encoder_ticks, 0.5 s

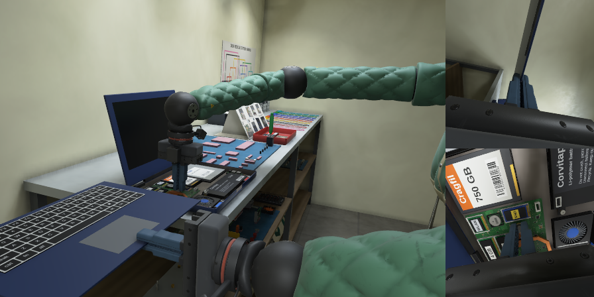R joints 88 3 -97 75 -90 82 -18, 807 236 26, 0 0 -100, -100 0 0, 7. L joints 61 97 -94 122 -57 -40 49, 654 613 88, 100 0 0, 0 0 100, 3. Torso joints 603. Base. Camera 392 999 343, 35 -91 -23, -93 -37 6
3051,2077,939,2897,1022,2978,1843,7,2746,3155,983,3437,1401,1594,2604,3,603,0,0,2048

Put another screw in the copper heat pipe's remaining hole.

3051,2077,939,2896,1022,2979,1843,22,2746,3154,982,3436,1393,1588,2610,0,603,0,0,2048
